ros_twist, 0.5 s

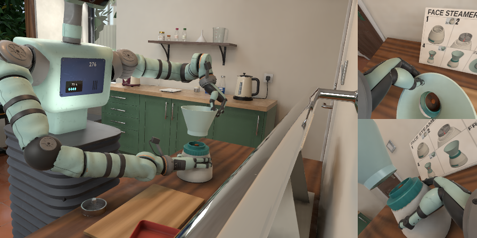R 480 162 71, -15 98 -12, 99 15 0, 81, tips 13 -14 101, 18 95 101, 4 100 99. L 511 231 225, 12 -62 -78, -68 -62 39, 0, tips 13 -36 104, 17 -44 104, 4 -43 105. Base. Camera 919 -658 417, -52 83 -22, 84 54 6

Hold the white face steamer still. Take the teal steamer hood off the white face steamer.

right_twist: {linear: {x: 0.000, y: 0.000, z: 0.000}, angular: {x: 0.00, y: 0.00, z: 0.00}}
right_gripper: {position: 0.081}
right_thumb: {thumb_x: 0.000, thumb_y: 0.015, thumb_z: 0.001}
right_index: {index_x: 0.000, index_y: -0.009, index_z: 0.001}
right_middle: {middle_x: 0.000, middle_y: -0.005, middle_z: 0.001}
left_twist: {linear: {x: -0.109, y: 0.184, z: 0.000}, angular: {x: 0.06, y: 0.02, z: 0.42}}
left_gripper: {position: 0.000}
left_thumb: {thumb_x: 0.000, thumb_y: 0.000, thumb_z: 0.000}
left_index: {index_x: 0.000, index_y: 0.000, index_z: 0.000}
left_middle: {middle_x: 0.000, middle_y: 0.000, middle_z: 0.000}
cmd_vel: {linear: {x: 0.000, y: 0.000}, angular: {z: 0.000}}
